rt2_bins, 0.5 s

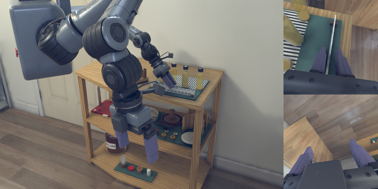R 151 -622 233, 13 -4 -99, -37 92 -9, 94. L 614 40 54, 41 -49 -77, -77 -64 0, 26. Base. Camera -54 -1152 659, 34 83 -44, 92 -39 -2

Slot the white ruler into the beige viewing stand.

0 128 128 128 128 128 128 0 129 128 123 128 128 128 255 128 128 128
